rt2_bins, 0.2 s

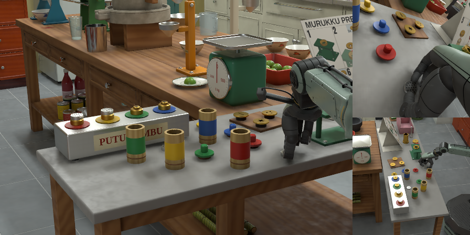R 441 -305 2, 9 5 -99, 48 -88 0, 14, tips 22 31 129, 23 76 131, 8 52 90, -13 48 80. Camera -219 866 520, 62 -72 -30, -76 -65 -2

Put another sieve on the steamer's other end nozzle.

0 128 128 128 128 128 128 232 128 131 127 129 126 127 128 128 125 128 128 126
